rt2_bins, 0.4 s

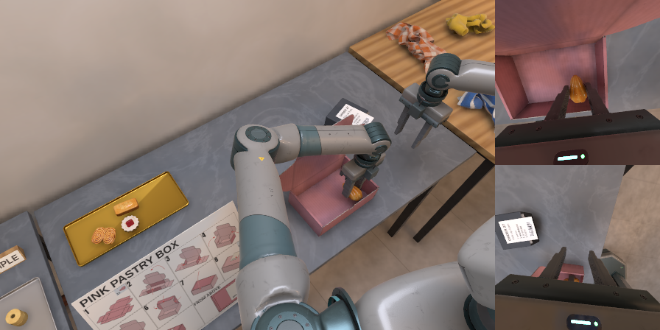R 614 -289 182, 0 0 -100, -90 -43 0, 56. L 534 -113 55, -1 0 -100, 43 -90 -1, 41. Base. Camera 21 293 1057, 55 -8 -83, -17 -98 -2

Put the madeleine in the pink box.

0 128 128 128 128 128 128 143 128 127 111 128 128 128 174 128 128 128
